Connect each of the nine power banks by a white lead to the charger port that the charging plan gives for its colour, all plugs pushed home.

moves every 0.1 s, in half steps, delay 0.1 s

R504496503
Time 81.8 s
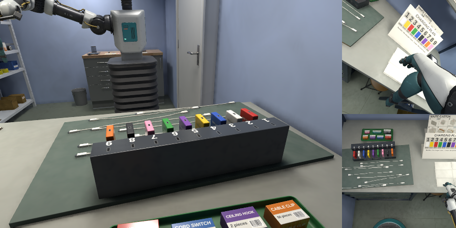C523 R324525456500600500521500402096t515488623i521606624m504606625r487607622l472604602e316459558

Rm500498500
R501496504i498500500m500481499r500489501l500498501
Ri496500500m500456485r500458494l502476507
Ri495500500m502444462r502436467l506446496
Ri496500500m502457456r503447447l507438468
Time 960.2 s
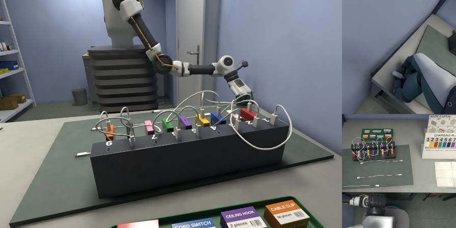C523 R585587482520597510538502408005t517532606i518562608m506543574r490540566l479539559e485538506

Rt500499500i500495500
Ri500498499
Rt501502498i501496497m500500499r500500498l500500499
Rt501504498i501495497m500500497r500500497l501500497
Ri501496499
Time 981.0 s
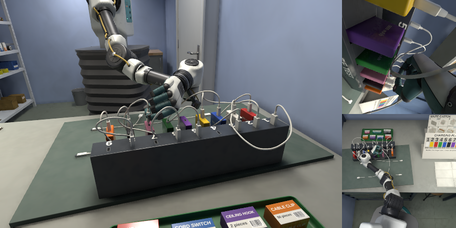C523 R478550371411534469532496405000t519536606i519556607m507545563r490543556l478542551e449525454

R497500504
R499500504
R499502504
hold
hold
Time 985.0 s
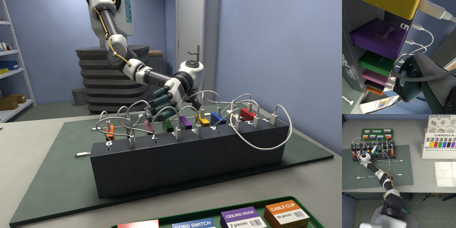C523 R478551370411534469532496405000t518536606i519556607m507545563r490543556l478542551e450525455

hold
hold
R500494502
R498492502
R496492501
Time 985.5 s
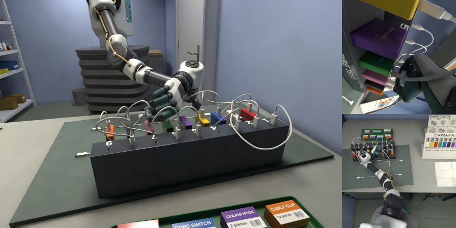C523 R478551370411534469532496405000t518536606i519556607m507545563r490543556l478542551e450525455

R494492501
hold
hold
R497496504
hold
hold
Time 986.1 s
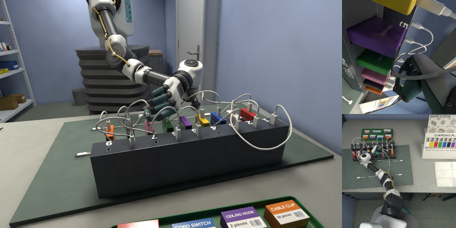C523 R478551370411534469532496405000t518536606i519556607m507545563r490543556l478542551e449525454

hold
R498498502
hold
R498498502
R500498502
hold
R499498504
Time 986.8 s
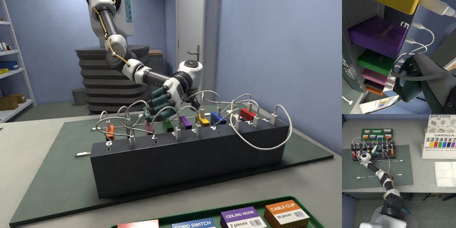C523 R478551370411534469532496405000t518536606i519556607m507545563r490543556l478542551e449525454

hold
hold
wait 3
R498498502
R498500502
hold
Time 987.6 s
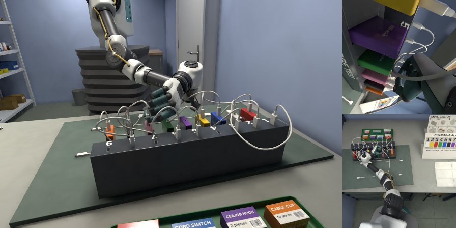C523 R478551370411534469532496405000t518536606i519556607m507545563r490543556l478542551e449525454

hold
hold
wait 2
R500494502
hold
R499492504
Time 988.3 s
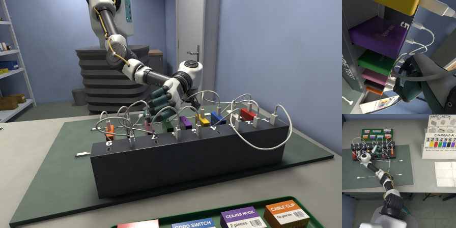C523 R478551370411534469532496405000t518536606i519556607m507545563r490543556l478542551e449525454

hold
R499494504
hold
hold
R502496502
hold
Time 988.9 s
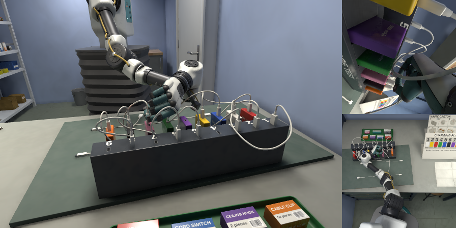C523 R478551370411534469532496405000t518536606i519556607m507545563r490543556l478542551e449525455

hold
hold
R499498504
hold
hold
R498496502
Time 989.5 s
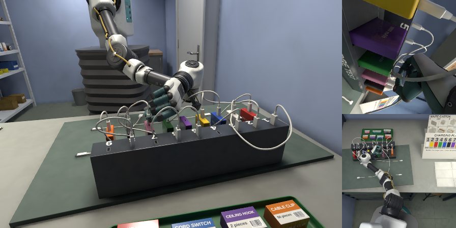C523 R478551370411534469532496405000t518536606i519556607m507545563r490543556l478542551e449525455

hold
hold
hold
R500498502
R500500502
hold
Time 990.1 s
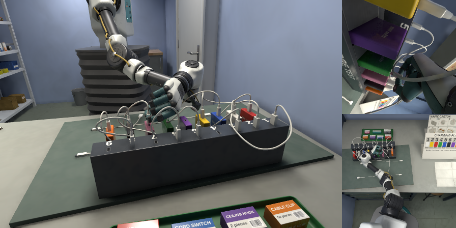C523 R478551370411534469532496405000t518536606i519556607m507545563r490543556l478542551e450525455

R497500504
hold
R498502502
hold
hold
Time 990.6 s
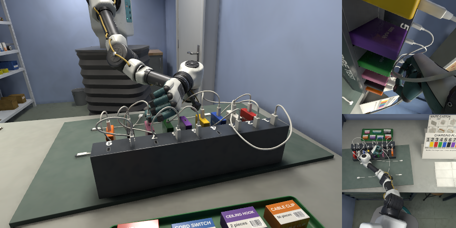C523 R478551370411534469532496405000t517536606i519556607m507545563r490543556l478542551e450525455

R497500504
hold
R500496502
R498494502
R497494504
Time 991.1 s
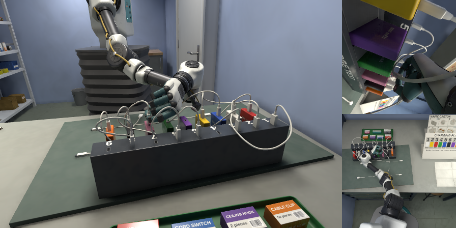C523 R479551370411534469532496405000t518536606i519556607m507545563r490543556l478542551e450525455

R493494503
R493494503
R494494501
hold
hold
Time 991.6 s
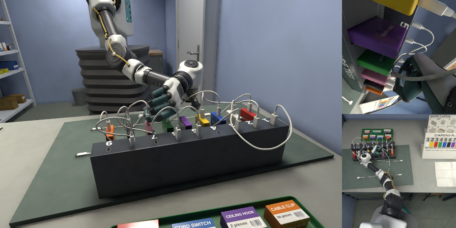C523 R478551370411534469532496405000t518536606i519556607m507545563r490543556l478542551e449525454

hold
hold
R498496502
hold
hold
hold
R497498504
hold
hold
R500496502
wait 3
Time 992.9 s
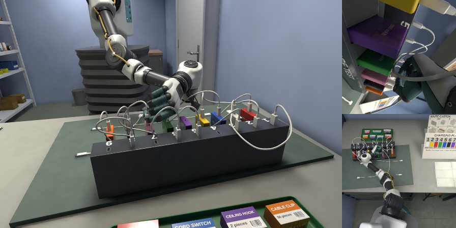C523 R477551370411534469532496405000t518536606i519556607m507545563r490543556l478542551e449525454

R499500504
hold
R500502502
R498502502
hold
hold
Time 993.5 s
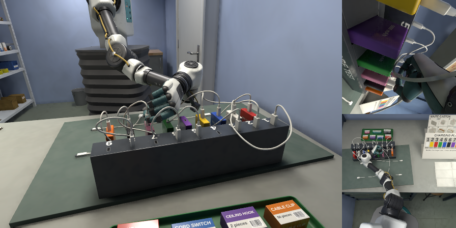C523 R478551370411534469532496405000t517536606i519556607m507545563r490543556l478542551e449525454

hold
R500494502
R499492504
R501492506
R503492507
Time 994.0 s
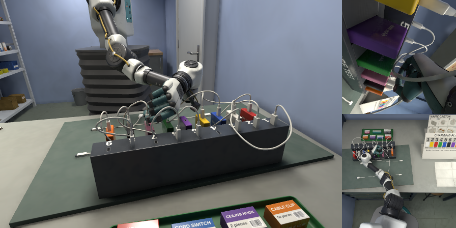C523 R478551370411534469532496405000t518536606i519556607m507545563r490543556l478542551e449525454

hold
R501494504
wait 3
R498496502
hold
R495498503
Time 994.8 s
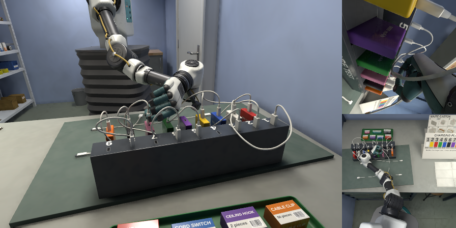C523 R478551370411534469532496405000t518536606i519556607m507545563r490543556l478542551e449525455

R497498504
R498498502
R500498502
hold
hold
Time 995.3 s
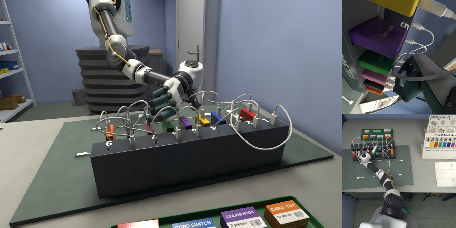C523 R478551370411534469532496405000t518536606i519556607m507545563r490543556l478542551e449525455

hold
R497498504
R498500502
hold
hold
R499500504
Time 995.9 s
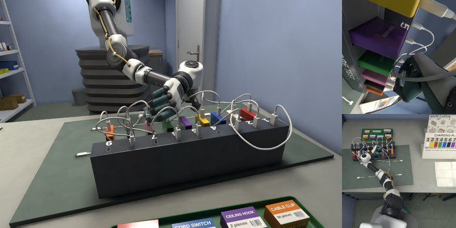C523 R478551370411534469532496405000t518536606i519556607m507545563r490543556l478542551e449525455

hold
R497502504
hold
hold
hold
R500492502
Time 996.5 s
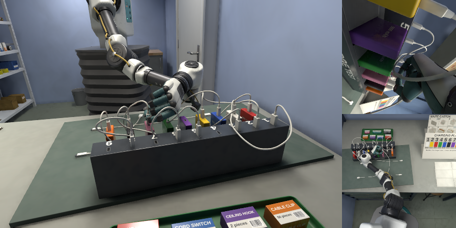C523 R478551370411534469532496405000t517536606i519556607m507545563r490543556l478542551e449525455

R500488502
R498488502
R497492504
hold
hold
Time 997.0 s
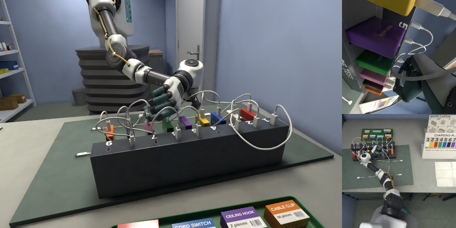C523 R478550370411534469532496405000t518536606i519556607m507545563r490543556l478542551e449525454

hold
R498496502503500496500
R498496502504500491500
R497494504507500487500
R497494504506498489500
